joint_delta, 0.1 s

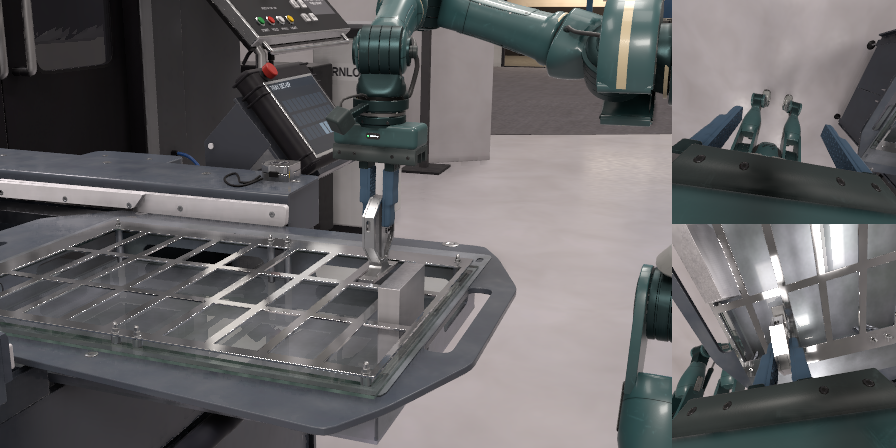R joints 34 110 -42 115 -79 77 14, 302 -490 138, 0 -1 -100, -5 -100 1, 16. L joints 106 15 -79 103 -71 101 -88, 352 -4 267, 0 0 -100, 0 -100 0, 110. Torso joints 433. Camera 1326 -136 411, -90 -36 -25, -37 93 0

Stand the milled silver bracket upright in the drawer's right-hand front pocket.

R521494540516513553519485 L499501500501499499500500
